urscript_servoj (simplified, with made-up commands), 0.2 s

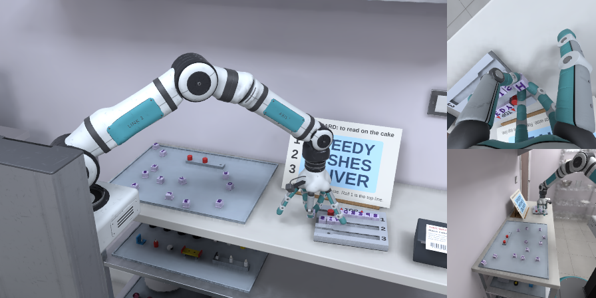R joints 51 53 73 0 53 -55, 475 -508 53, 0 0 -100, 100 8 0, 18, tips 0 -17 146, 91 -30 144, 10 14 146, -10 14 146, -97 -31 142. Torso joints 750. Base. Camera -716 -707 860, 83 34 -45, 37 -93 -2
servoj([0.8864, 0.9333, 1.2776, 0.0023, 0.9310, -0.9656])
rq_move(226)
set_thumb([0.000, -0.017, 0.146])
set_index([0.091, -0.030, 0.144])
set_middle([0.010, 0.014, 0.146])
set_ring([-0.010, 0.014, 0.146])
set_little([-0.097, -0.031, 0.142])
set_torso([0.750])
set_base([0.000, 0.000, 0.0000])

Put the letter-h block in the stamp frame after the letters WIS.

servoj([0.8874, 0.9507, 1.2699, 0.0007, 0.9235, -1.0037])
rq_move(250)
set_thumb([0.000, -0.005, 0.139])
set_index([0.091, -0.030, 0.145])
set_middle([0.006, 0.004, 0.141])
set_ring([-0.005, 0.004, 0.141])
set_little([-0.100, -0.032, 0.140])
set_base([0.000, 0.000, 0.0002])
